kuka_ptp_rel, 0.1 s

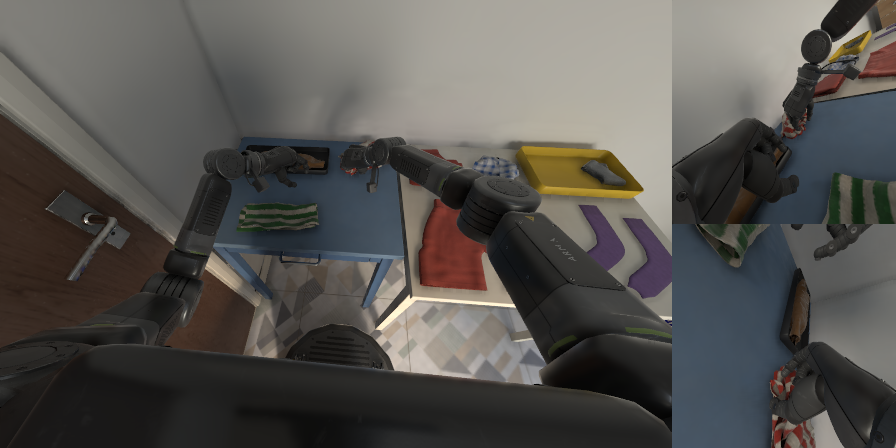R joints 72 7 -89 40 92 -29 -60, 684 -4 802, 48 -10 -87, 23 97 2, 21, tips 15 22 125, 15 72 125, 7 44 74, -10 40 66, -21 39 60. L joints 28 23 -11 95 58 -63 -26, 558 161 882, 23 -31 -92, -72 59 -38, 24, tips 15 -20 124, 15 -74 125, 6 -44 75, -10 -40 66, -21 -39 59. Torso joints 295. Base. Head 5 55. Camera 83 7 1373, 54 5 -84, 9 -100 0

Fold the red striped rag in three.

R: PTP_REL {A1 -0.48, A2 -1.03, A3 1.85, A4 -2.58, A5 1.95, A6 -1.08, A7 -4.62}
R: GRIP(12.1)
L: GRIP(24.2)
